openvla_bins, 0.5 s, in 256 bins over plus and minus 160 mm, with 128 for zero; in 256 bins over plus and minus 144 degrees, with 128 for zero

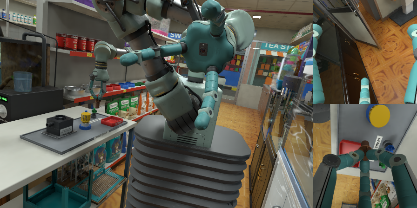R -305 -38 1096, -15 96 23, -76 -26 60, 6, tips 0 -10 146, 10 6 145, -10 6 146. L 26 -48 275, -55 44 -71, -83 -24 50, 142, tips 0 82 147, 71 -41 147, -71 -41 147. Base. Camera 433, 14 -96 -23

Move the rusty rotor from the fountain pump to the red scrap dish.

162 157 184 128 128 128 0 128 123 130 134 130 132 122 131 133 128 127 129 128 128 128 255 128 128 128 128 128 128 128 128 128 128 128 128
